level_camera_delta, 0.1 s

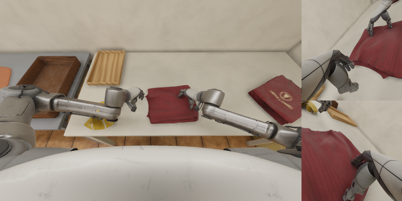R 236 650 359, -1 100 2, -50 -2 86, 97, tips 10 -5 134, 25 109 136, 7 109 135, -11 104 131. L -80 588 326, 1 100 1, -50 2 -87, 46, tips 13 -20 134, 25 -82 135, 6 -82 135, -11 -82 131. Base. Head 0 60. Camera 675, 0 87 49, 100 0 0

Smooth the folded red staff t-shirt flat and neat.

R500483500499502500473t500520503i500488503m500493501r500500500 L500495509499502501497t500499500i500501500m500501500r500501500 E500500
